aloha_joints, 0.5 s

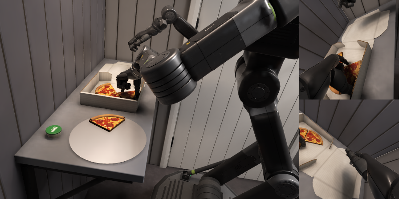R joints 15 22 -12 114 21 -85 11, 456 -212 922, 0 0 -100, 98 18 0, 0, tips 65 96 80, 23 80 105, 5 84 111, -13 78 106, -32 69 91. L joints 47 32 -83 101 24 -53 48, 421 36 817, 1 -1 -100, -84 54 -1, 56, tips 15 2 125, 15 -95 125, 6 -43 70, -10 -41 62, -22 -40 56. Torso joints 385. Base. Camera 161 826 1248, 19 -86 -47, -96 -27 12
[0.814, 0.558, -1.443, 1.762, 0.413, -0.922, 0.836, 0.58, 0.015, 0.002, 0.125, 0.015, -0.095, 0.125, 0.006, -0.043, 0.070, -0.010, -0.041, 0.062, -0.022, -0.040, 0.056, 0.256, 0.382, -0.217, 1.993, 0.364, -1.486, 0.185, 0.00, 0.065, 0.096, 0.080, 0.023, 0.080, 0.105, 0.005, 0.084, 0.111, -0.013, 0.078, 0.106, -0.032, 0.069, 0.091, 0.385, 0.000, 0.000, 0.000]

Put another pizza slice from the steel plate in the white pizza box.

[0.845, 0.572, -1.448, 1.805, 0.433, -0.952, 0.847, 0.62, 0.016, 0.006, 0.125, 0.015, -0.093, 0.125, 0.006, -0.043, 0.074, -0.010, -0.040, 0.066, -0.021, -0.039, 0.060, 0.257, 0.382, -0.217, 1.994, 0.365, -1.489, 0.185, 0.00, 0.064, 0.096, 0.079, 0.023, 0.081, 0.105, 0.004, 0.084, 0.111, -0.013, 0.078, 0.106, -0.032, 0.069, 0.092, 0.384, 0.000, 0.000, 0.000]
